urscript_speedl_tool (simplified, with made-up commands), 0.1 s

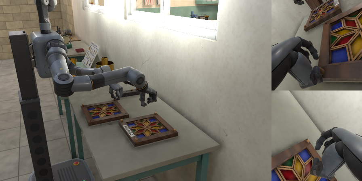R 57 590 1271, 0 100 0, 69 -1 73, 11, tips 17 27 108, 26 65 109, 6 44 75, -13 40 67. L -146 683 1568, 8 99 -8, -75 11 65, 7, tips 17 -31 105, 26 -65 109, 6 -43 74, -13 -40 66. Base. Camera 1547, -1 37 93, 100 2 0

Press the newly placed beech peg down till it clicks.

right: speedl(in_tool([0.153, 0.144, 0.018, 0.00, 0.05, -0.34]), a=5)
right: rq_move(227)
right: set_thumb([0.000, 0.000, 0.000])
right: set_index([0.000, 0.000, 0.000])
right: set_middle([0.000, 0.000, 0.000])
right: set_ring([0.000, 0.000, 0.000])
left: speedl(in_tool([-0.017, 0.011, -0.121, 0.00, 0.01, -0.21]), a=5)
left: rq_move(210)
left: set_thumb([0.003, 0.011, 0.004])
left: set_index([0.000, 0.000, 0.000])
left: set_middle([0.000, 0.000, 0.000])
left: set_ring([0.000, 0.000, 0.000])
set_base([0.000, 0.000, -0.01])
